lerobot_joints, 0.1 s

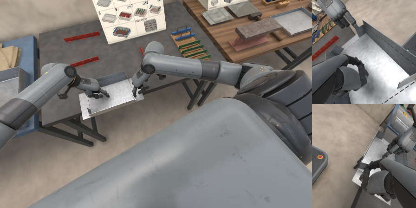R joints 17 52 -41 116 62 -69 -30, 445 -165 848, -5 -22 -97, 20 95 -22, 0, tips 35 77 94, 29 110 121, 6 40 65, -13 38 60. L joints 51 37 -66 80 87 -62 -56, 552 80 823, 2 18 -98, 16 97 19, 0, tips 35 -77 94, 30 -110 121, 6 -41 64, -13 -37 59. Torso joints 726. Base. Camera 97 -30 1459, 37 -21 -91, -50 -87 0
{"right_j1.pos": 17.0, "right_j2.pos": 51.9, "right_j3.pos": -40.9, "right_j4.pos": 115.7, "right_j5.pos": 61.6, "right_j6.pos": -68.8, "right_j7.pos": -30.5, "right_grip.pos": 0, "right_thumb_x.pos": 35.3, "right_thumb_y.pos": 76.7, "right_thumb_z.pos": 94.3, "right_index_x.pos": 29.5, "right_index_y.pos": 109.6, "right_index_z.pos": 121.0, "right_middle_x.pos": 5.6, "right_middle_y.pos": 40.1, "right_middle_z.pos": 64.5, "right_ring_x.pos": -13.0, "right_ring_y.pos": 37.7, "right_ring_z.pos": 59.6, "left_j1.pos": 51.3, "left_j2.pos": 37.1, "left_j3.pos": -65.7, "left_j4.pos": 79.6, "left_j5.pos": 86.6, "left_j6.pos": -62.1, "left_j7.pos": -56.4, "left_grip.pos": 0, "left_thumb_x.pos": 35.3, "left_thumb_y.pos": -77.0, "left_thumb_z.pos": 94.4, "left_index_x.pos": 29.5, "left_index_y.pos": -110.3, "left_index_z.pos": 120.8, "left_middle_x.pos": 5.6, "left_middle_y.pos": -40.7, "left_middle_z.pos": 64.4, "left_ring_x.pos": -13.0, "left_ring_y.pos": -37.4, "left_ring_z.pos": 59.4, "t1.pos": 726.3, "forward.pos": 0.0, "left.pos": 0.0, "turn_left.pos": 0.0}

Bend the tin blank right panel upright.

{"right_j1.pos": 12.6, "right_j2.pos": 53.6, "right_j3.pos": -38.8, "right_j4.pos": 119.0, "right_j5.pos": 57.9, "right_j6.pos": -66.7, "right_j7.pos": -23.2, "right_grip.pos": 0, "right_thumb_x.pos": 35.2, "right_thumb_y.pos": 76.8, "right_thumb_z.pos": 94.1, "right_index_x.pos": 29.6, "right_index_y.pos": 109.6, "right_index_z.pos": 121.0, "right_middle_x.pos": 5.6, "right_middle_y.pos": 40.0, "right_middle_z.pos": 65.1, "right_ring_x.pos": -12.9, "right_ring_y.pos": 37.3, "right_ring_z.pos": 60.2, "left_j1.pos": 51.9, "left_j2.pos": 35.2, "left_j3.pos": -69.0, "left_j4.pos": 77.7, "left_j5.pos": 82.3, "left_j6.pos": -61.8, "left_j7.pos": -53.3, "left_grip.pos": 0, "left_thumb_x.pos": 35.4, "left_thumb_y.pos": -77.0, "left_thumb_z.pos": 94.3, "left_index_x.pos": 28.5, "left_index_y.pos": -99.9, "left_index_z.pos": 124.3, "left_middle_x.pos": 5.6, "left_middle_y.pos": -40.7, "left_middle_z.pos": 64.3, "left_ring_x.pos": -12.9, "left_ring_y.pos": -37.9, "left_ring_z.pos": 58.8, "t1.pos": 725.0, "forward.pos": 0.0, "left.pos": 0.0, "turn_left.pos": 0.0}
